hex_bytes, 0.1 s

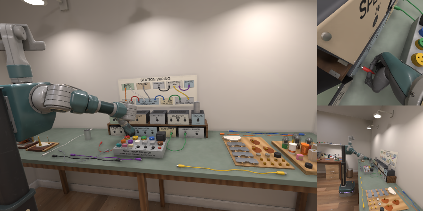R -286 505 1201, -32 85 42, 92 39 -8, 1, tips 19 35 106, 20 56 107, 7 46 62, -10 44 56, -22 42 50. Base. Camera 529, -1 21 98, 100 6 0

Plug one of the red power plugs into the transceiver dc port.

8117FE8098008177EAFFF800800800800800800800800800800800800800800800800800800
